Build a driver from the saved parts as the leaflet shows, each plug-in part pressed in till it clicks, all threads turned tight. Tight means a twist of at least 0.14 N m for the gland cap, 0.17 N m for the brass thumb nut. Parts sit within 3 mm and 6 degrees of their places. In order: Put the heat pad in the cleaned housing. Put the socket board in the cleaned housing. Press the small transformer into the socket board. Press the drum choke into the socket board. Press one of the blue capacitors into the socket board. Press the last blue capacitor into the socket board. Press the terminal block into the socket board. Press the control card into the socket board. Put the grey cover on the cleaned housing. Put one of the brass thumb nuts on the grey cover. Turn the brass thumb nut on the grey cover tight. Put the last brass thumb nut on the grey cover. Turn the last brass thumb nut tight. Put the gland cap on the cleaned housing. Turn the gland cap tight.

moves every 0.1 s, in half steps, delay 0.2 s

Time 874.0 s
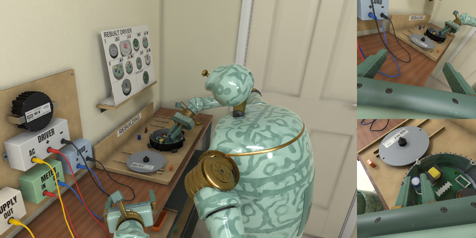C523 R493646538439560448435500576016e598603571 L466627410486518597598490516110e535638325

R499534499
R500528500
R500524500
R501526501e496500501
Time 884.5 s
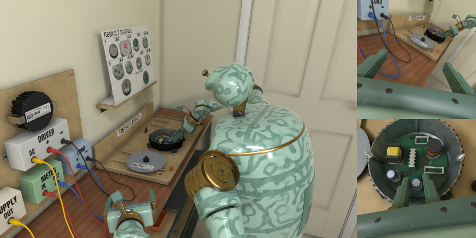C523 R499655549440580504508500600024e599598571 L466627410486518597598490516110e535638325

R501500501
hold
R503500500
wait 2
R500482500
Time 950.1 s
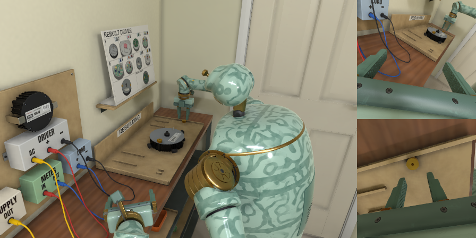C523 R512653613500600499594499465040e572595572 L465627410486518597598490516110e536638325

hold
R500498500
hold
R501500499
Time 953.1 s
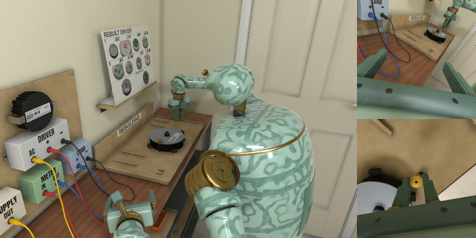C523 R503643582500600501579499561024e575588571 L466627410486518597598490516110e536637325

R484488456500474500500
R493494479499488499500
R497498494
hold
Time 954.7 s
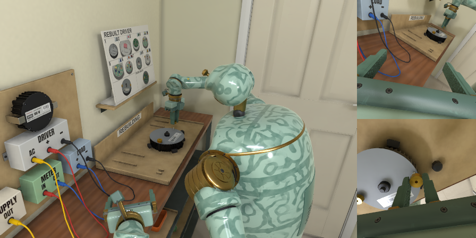C523 R499641569501600500560499580024e571586571 L466627410486518597598490516110e536637325

R501518499
R501516501
hold
R500502500500508500500
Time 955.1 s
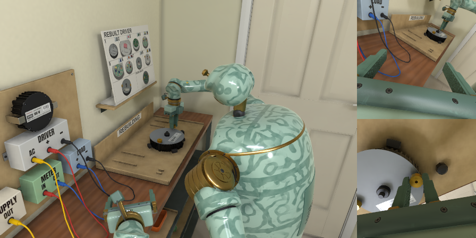C523 R498647568500600500560500580024e570589571 L466627410486518597598490516110e536637325

R500502500500544500500
R500502500500584500500
R500502500500604500500
R500502500500608500500
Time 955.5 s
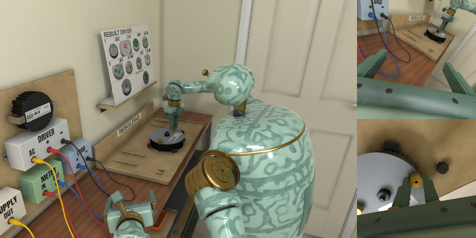C523 R498648568500600500565500576024e570590571 L466627410486518597598490516110e536637325

R500502500499608501500
R501502501499608501500
R501502501499610501500
R501502501500610500500e500506500
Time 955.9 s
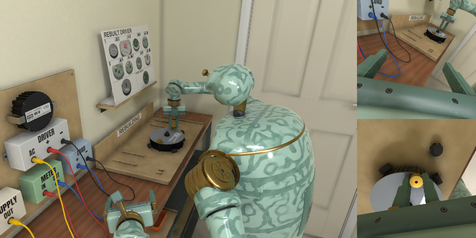C523 R498648568500600500600500501024e570592571 L466627410486518597598490516110e536637325

R501502501500608500500
R503502500499608501500
R503502500499608501500
R503502500500608500500
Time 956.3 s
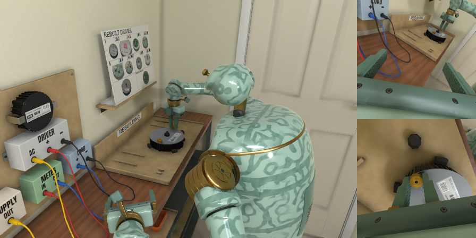C523 R498648568500600500576500435024e570594571 L466627410486518597598490516110e536637325

R503502500499610499500
R501502499499602499500
R501502499500564500500
hold
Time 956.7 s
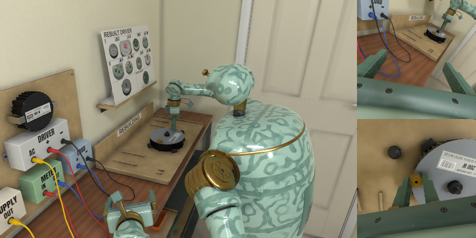C523 R498648569500600500496500400024e570598571 L465627410486518597598490516110e536637325

hold
hold
R501502499499500499510
R501502499499500499507
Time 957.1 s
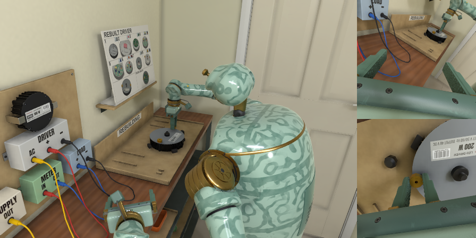C523 R498648569500600500468500405024e570599571 L466627410486518597598490516110e536637325

hold
hold
R501498499500476500500
R500498500500432500500
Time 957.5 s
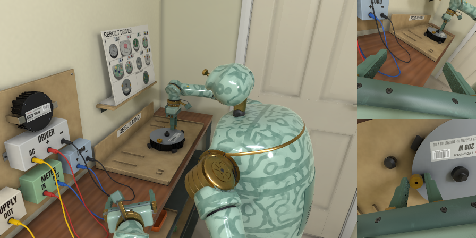C523 R498648568501600500468500405031e569599571 L465627410486518597598490516110e536637325

R500498500500400500500
R501498499500392500500
R501498499500390500500
R501498501500390500500
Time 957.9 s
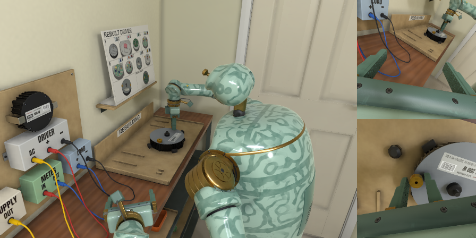C523 R498648568501600500522499402031e569597571 L465627410486518597598490516110e536637325

R500498500500390500500
R500500500500390500500
R500500500501390501500
R501500499500390500500
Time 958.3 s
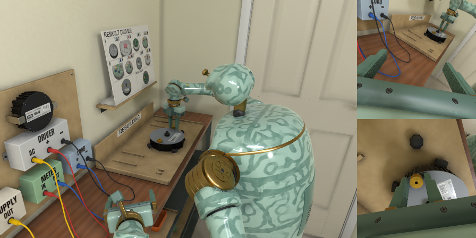C523 R498648568501600499581499441031e570595571 L465627410486518597598490516110e536637325

R501498499500390500500
R500498500500390500500e501480499
R500498500500390500500
R500498500500390500500
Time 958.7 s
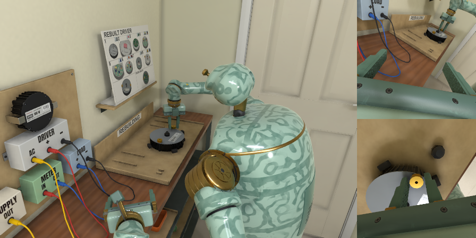C523 R498648568501600499595500530031e570592571 L465627410486518597598490516110e536637325

R500498500500390500500
R500500500501390501500
R501500499501390501500
R503498500500390500500
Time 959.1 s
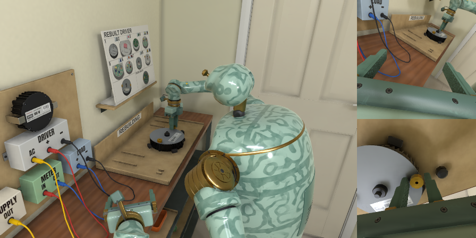C523 R498648569501600500542500591031e570589571 L466627410486518597598490516110e536638325

R500498500500390500500
R500498500500390500500
R500500500500390500500
R501500499500390500500
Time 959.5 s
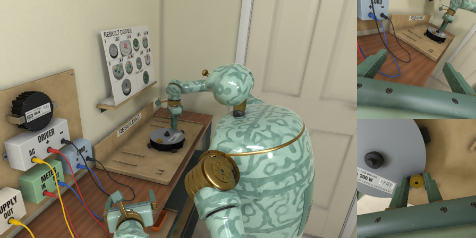C523 R498648568500600500461500592031e570587571 L466627410486518597598490516110e536638325

R501498499500390500500
R500498500501390499500
R500500500501390499500
R500500500500390500500
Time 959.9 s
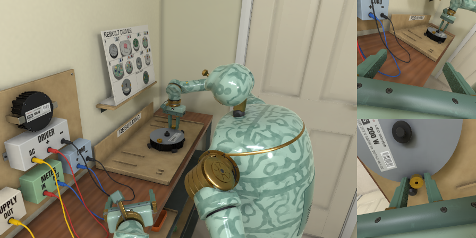C523 R498648568500600499410500543031e570585570 L465627410486518597598490516110e536638325

R501498499500390500500
R501498499500390500500
R500500500500408500500
R500498500500442500500
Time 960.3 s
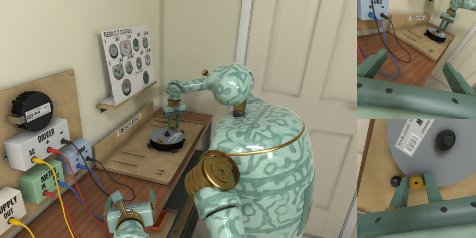C523 R498648568500600500412500453031e569583570 L466627410486518597598490516110e536638325

R501498501500472500500
R503500500500490500500e499494499
Re499494499
hold
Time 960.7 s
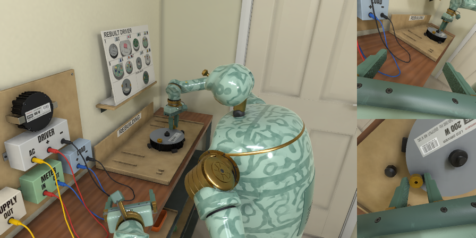C523 R498648569500600499436500423031e569582570 L466627410486518597598490516110e536638325

R500498500500500500481
hold
hold
hold
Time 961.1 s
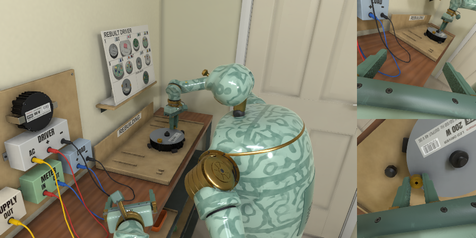C523 R498648568500600499436500423023e569582569 L465627410486518597598490516110e536637325

R500498500500524500500
R500498500500566500500
R500498500500594500500
R500498500500602500500
R500498500500604500500
